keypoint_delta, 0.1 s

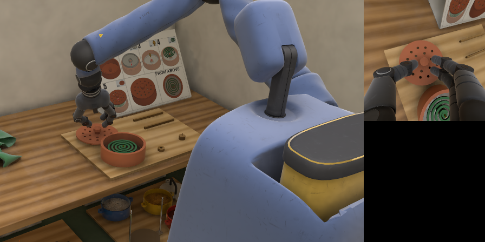R -228 831 1581, 2 86 50, 95 -18 27, 30, tips 0 -27 176, 15 26 178, -15 26 178. Base. Camera 912, 4 45 89, 100 -9 0

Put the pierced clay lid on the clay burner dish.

R499504501494498502502497505t500499501i500500500m500499499 B500500500
